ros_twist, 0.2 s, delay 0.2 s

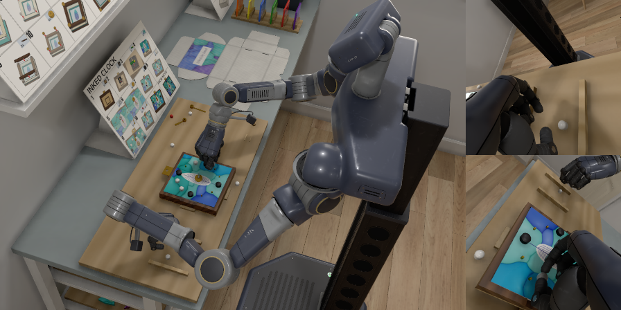R 419 -62 75, 0 0 -100, 9 100 0, 3, tips 18 33 107, 18 57 108, 6 45 62, -10 43 56, -22 42 51. L 438 266 60, 0 0 -100, 86 52 0, 12, tips 17 -28 106, 18 -66 107, 6 -44 74, -10 -40 66, -22 -39 59. Base. Camera 95 982 1330, 16 -65 -74, -95 -30 6

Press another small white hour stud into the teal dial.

right_twist: {linear: {x: 0.000, y: 0.000, z: 0.000}, angular: {x: 0.00, y: 0.00, z: 0.00}}
right_gripper: {position: 0.000}
right_thumb: {thumb_x: 0.000, thumb_y: 0.000, thumb_z: 0.000}
right_index: {index_x: 0.000, index_y: 0.000, index_z: 0.000}
right_middle: {middle_x: 0.000, middle_y: 0.000, middle_z: 0.000}
right_ring: {ring_x: 0.000, ring_y: 0.000, ring_z: 0.000}
right_little: {little_x: 0.000, little_y: 0.000, little_z: 0.000}
left_twist: {linear: {x: -0.002, y: 0.015, z: -0.011}, angular: {x: 0.00, y: 0.00, z: -0.22}}
left_gripper: {position: 0.012}
left_thumb: {thumb_x: 0.000, thumb_y: 0.000, thumb_z: 0.000}
left_index: {index_x: 0.000, index_y: 0.000, index_z: 0.000}
left_middle: {middle_x: 0.000, middle_y: 0.000, middle_z: 0.000}
left_ring: {ring_x: 0.000, ring_y: 0.000, ring_z: 0.000}
left_little: {little_x: 0.000, little_y: 0.000, little_z: 0.000}
cmd_vel: {linear: {x: 0.000, y: 0.000}, angular: {z: 0.00}}
